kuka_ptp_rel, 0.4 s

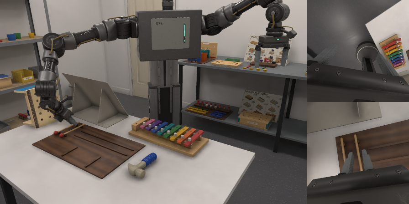R joints 71 71 -121 74 -67 31 131, 243 -568 65, -43 39 -82, 67 74 0, 24. L joints 129 38 -130 97 -72 28 143, 536 353 401, 0 0 -100, 0 -100 0, 110. Torso joints 815. Base. Camera 1507 -284 643, -93 12 -36, 14 99 -3

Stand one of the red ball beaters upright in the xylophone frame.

R: PTP_REL {A1 -0.77, A2 -0.56, A3 -0.07, A4 -0.96, A5 0.60, A6 0.44, A7 -0.26}
L: PTP_REL {A1 -0.05, A2 -0.15, A3 0.03, A4 -0.10, A5 -0.01, A6 0.05, A7 0.05}
